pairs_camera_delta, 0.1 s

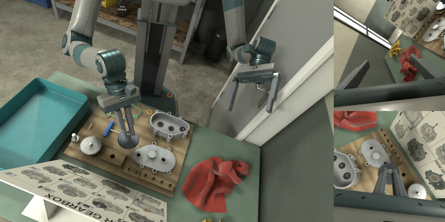R -138 81 710, 10 86 50, -82 35 -44, 16. L 282 -10 686, -34 90 -28, -68 -3 73, 128. Base. Camera 757, 18 -58 -79

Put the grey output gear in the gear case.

R: position x=+54 y=-36 z=+37 rotation rx=+1.2 ry=-3.8 rz=-5.1 grip=-16 | L: position x=+0 y=+0 z=+0 rotation rx=+0.1 ry=+0.0 rz=+0.0 | base forward=+0 left=+0 turn_left=+0.0
